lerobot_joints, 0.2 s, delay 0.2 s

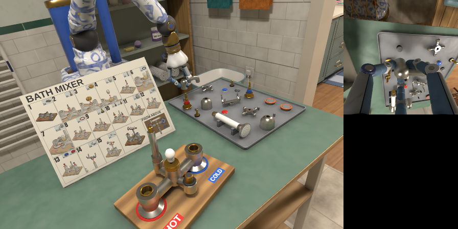R joints -4 35 46 127 -49 27 24, 333 290 103, 5 16 -99, 44 88 17, 27, tips 0 -20 146, 19 11 145, -19 11 146. Torso joints 595. Base. Camera 1072 -220 498, -74 43 -52, 56 82 -13
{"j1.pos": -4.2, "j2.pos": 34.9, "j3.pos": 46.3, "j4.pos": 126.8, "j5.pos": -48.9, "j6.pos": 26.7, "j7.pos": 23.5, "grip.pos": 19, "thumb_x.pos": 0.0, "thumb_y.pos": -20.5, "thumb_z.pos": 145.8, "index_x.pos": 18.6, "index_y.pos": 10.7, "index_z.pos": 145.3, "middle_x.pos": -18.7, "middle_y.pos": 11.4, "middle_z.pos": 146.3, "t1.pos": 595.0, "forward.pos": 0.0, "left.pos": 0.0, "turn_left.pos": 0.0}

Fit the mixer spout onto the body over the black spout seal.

{"j1.pos": 6.8, "j2.pos": 36.0, "j3.pos": 47.0, "j4.pos": 117.8, "j5.pos": -40.6, "j6.pos": 33.9, "j7.pos": 16.9, "grip.pos": 8, "thumb_x.pos": 0.0, "thumb_y.pos": 1.5, "thumb_z.pos": 134.2, "index_x.pos": -6.6, "index_y.pos": -2.9, "index_z.pos": 129.9, "middle_x.pos": 9.3, "middle_y.pos": -6.6, "middle_z.pos": 127.4, "t1.pos": 595.0, "forward.pos": 0.0, "left.pos": 0.1, "turn_left.pos": 0.0}
